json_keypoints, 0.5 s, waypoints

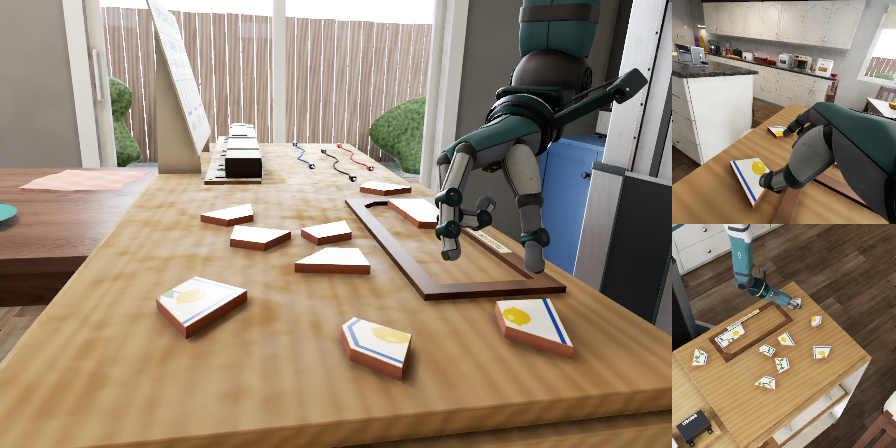R 503 355 73, 15 59 -80, 97 5 22, 45, tips 15 6 124, 15 88 126, 6 43 74. Camera 726 674 203, -26 -92 -29, -96 26 3
{"arm": {"points": [484.7, 284.9, 168.6, 471.0, 353.4, 65.7, 534.2, 356.9, 80.2], "thumb": [14.9, 5.9, 124.2], "index": [15.1, 88.4, 125.7], "middle": [6.4, 43.1, 74.4]}}

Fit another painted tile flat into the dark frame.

{"arm": {"points": [469.4, 289.9, 127.1, 449.7, 387.0, 51.9, 514.3, 378.4, 52.2], "thumb": [14.9, 5.6, 124.2], "index": [15.1, 88.7, 125.7], "middle": [6.4, 43.2, 73.7]}}
